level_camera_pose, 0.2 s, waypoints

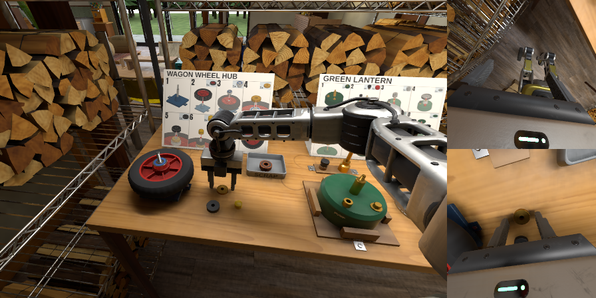R -4 446 409, 0 100 0, 99 0 -13, 54. L -293 162 21, 0 100 0, 91 0 40, 110. Base. Head -24 37. Camera 472, 0 60 80, 100 0 0
R499612352500600500599500487054 L427540255500600500591500540110 B500500500 E500500

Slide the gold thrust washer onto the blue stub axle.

R499615352500600500599500488054
